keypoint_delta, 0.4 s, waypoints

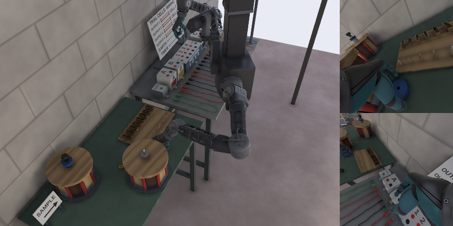R 21 1097 1786, 41 88 -24, -91 38 -14, 13, tips 15 27 125, 15 66 126, 6 43 74, -10 40 66. L -141 1404 1109, 1 100 0, 100 -1 4, 70, tips 15 -4 125, 24 -90 125, 6 -90 125, -10 -41 66. Base. Camera 1434, -4 71 70, 100 6 0

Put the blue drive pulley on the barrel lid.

R500500500t500500500i500500500m500500499r500500500 L501512500498501502498499500t500500500i500500500m500500500r500500499
